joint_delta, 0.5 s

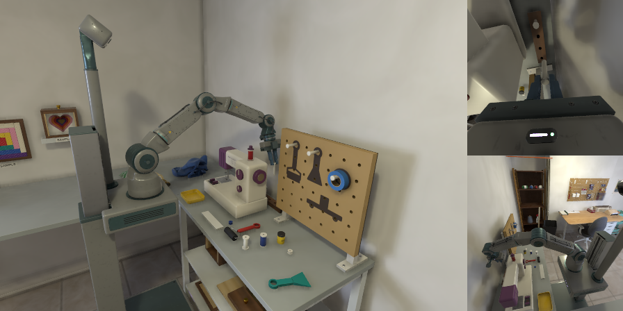R joints -8 51 -21 65 -2 61 91, 717 -105 250, 5 -31 -95, 99 -8 8, 17. Torso joints 602. Base. Camera -166 -1123 722, 50 81 -31, 85 -52 1

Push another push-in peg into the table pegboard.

R485286450757458304479484 B500500500
